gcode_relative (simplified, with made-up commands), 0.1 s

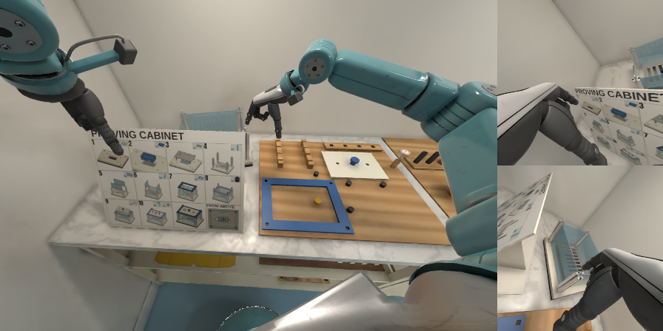R 556 -235 218, 1 4 -100, 85 53 3, 71, tips 16 -12 123, 15 105 124, 6 43 74. L 514 134 310, 0 0 -100, -87 -48 0, 72, tips 15 12 123, 15 -105 124, 6 -44 75. Base. Head -22 46. Camera 159 -30 506, 65 -26 -72, -37 -93 0

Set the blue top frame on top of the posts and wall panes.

T1 G91 G1 X0.0 Y0.0 Z0.0 A0.0 B0.0 C0.0 S71.6
T2 G91 G1 X0.0 Y0.0 Z0.0 A0.0 B0.0 C0.0 S71.6
M100 (base) -14.4 -2.5 -3.4
